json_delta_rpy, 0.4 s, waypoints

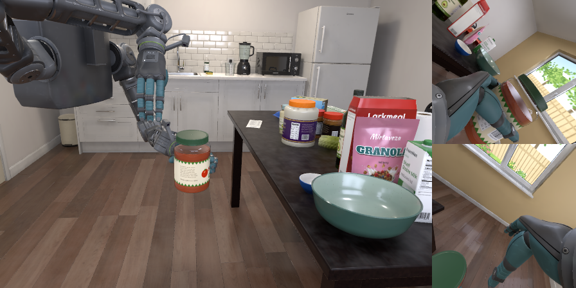R 467 -288 286, 1 0 -100, 34 -94 1, 96, tips 15 -12 123, 21 106 124, 4 106 125, -13 107 122. L 517 -188 134, 24 -97 2, -97 -24 2, 93, tips 14 9 124, 20 -100 126, 3 -99 126, -14 -99 121. Base. Camera 768 -914 423, -24 92 -30, 97 26 2

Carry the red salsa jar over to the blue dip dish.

{"right": {"position": {"x": 0.6, "y": -0.2, "z": 0.1}, "thumb": {"thumb_x": -0.1, "thumb_y": 0.0, "thumb_z": 0.0}, "ring": {"ring_x": 0.0, "ring_y": -0.1, "ring_z": 0.0}}, "left": {"position": {"x": -49.7, "y": -84.7, "z": -0.5}, "rotation": {"roll": -0.4, "pitch": -0.2, "yaw": -3.8}, "grip": 0.81, "thumb": {"thumb_x": 5.2, "thumb_y": -49.9, "thumb_z": 0.8}, "index": {"index_x": 0.0, "index_y": 23.8, "index_z": 3.0}, "middle": {"middle_x": 1.6, "middle_y": 18.5, "middle_z": -1.1}, "ring": {"ring_x": 2.0, "ring_y": 10.3, "ring_z": 1.0}}, "base": {"forward": -0.1, "left": 0.0, "turn_left": 0.0}}
